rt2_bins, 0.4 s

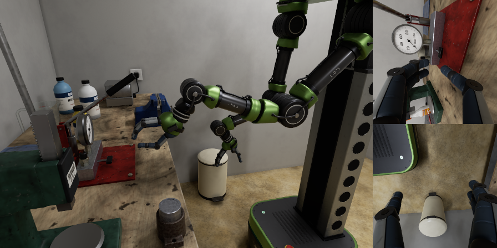R 363 -221 603, 0 0 -100, 100 0 0, 126, tips 0 -75 146, 12 74 147, -12 74 147. L 848 184 996, 93 -1 -37, -38 0 -93, 22, tips 0 20 146, 12 -19 147, -12 -19 147. Camera 826 883 1319, -18 -91 -37, -98 20 -3

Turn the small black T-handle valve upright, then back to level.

0 128 128 101 128 128 128 0 128 128 128 128 128 128 128 128 128 128 128 128 128 128 128 211 128 128 128 128 128 128 128 128 128
